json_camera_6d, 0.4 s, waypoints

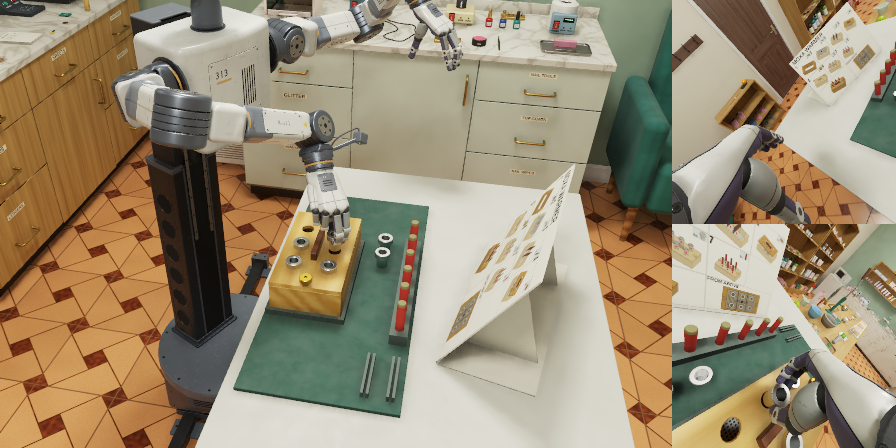R -2 19 1374, -1 81 58, 33 55 -77, 28, tips 15 25 124, 23 68 125, 7 68 125, -10 43 56, -22 42 51. L 244 -419 1655, -2 81 58, -78 -37 50, 96, tips 15 12 123, 21 -106 124, 4 -106 125, -13 -107 122, -28 -104 102. Base. Camera 1810, 2 -81 -58
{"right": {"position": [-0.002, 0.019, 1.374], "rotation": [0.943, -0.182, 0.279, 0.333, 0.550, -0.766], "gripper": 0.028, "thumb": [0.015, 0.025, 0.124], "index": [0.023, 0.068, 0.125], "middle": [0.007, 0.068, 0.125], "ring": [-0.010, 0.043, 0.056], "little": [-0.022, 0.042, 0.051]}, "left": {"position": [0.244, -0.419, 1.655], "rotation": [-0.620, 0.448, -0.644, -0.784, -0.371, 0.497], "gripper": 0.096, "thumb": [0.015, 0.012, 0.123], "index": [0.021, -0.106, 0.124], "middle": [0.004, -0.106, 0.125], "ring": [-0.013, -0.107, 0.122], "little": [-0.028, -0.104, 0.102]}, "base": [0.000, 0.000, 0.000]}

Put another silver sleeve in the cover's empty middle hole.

{"right": {"position": [-0.003, 0.043, 1.392], "rotation": [0.943, -0.187, 0.274, 0.332, 0.546, -0.769], "gripper": 0.013, "thumb": [0.016, 0.036, 0.122], "index": [0.023, 0.064, 0.124], "middle": [0.006, 0.062, 0.123], "ring": [-0.010, 0.043, 0.056], "little": [-0.021, 0.042, 0.051]}, "left": {"position": [0.244, -0.419, 1.655], "rotation": [-0.620, 0.448, -0.644, -0.784, -0.371, 0.497], "gripper": 0.096, "thumb": [0.015, 0.012, 0.123], "index": [0.021, -0.106, 0.124], "middle": [0.004, -0.106, 0.125], "ring": [-0.013, -0.107, 0.122], "little": [-0.028, -0.104, 0.102]}, "base": [0.000, 0.000, 0.000]}
